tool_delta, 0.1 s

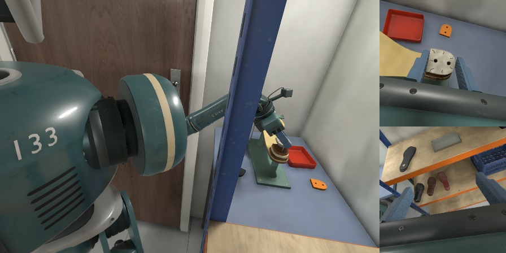R -352 103 -146, 88 43 -20, -25 5 -97, 110. L 335 327 515, 70 71 -8, -13 1 -99, 46. Base. Camera 496, 4 50 86, 100 -7 0

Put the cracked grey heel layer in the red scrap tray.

R500500500 L519496493505500495490 B500500500
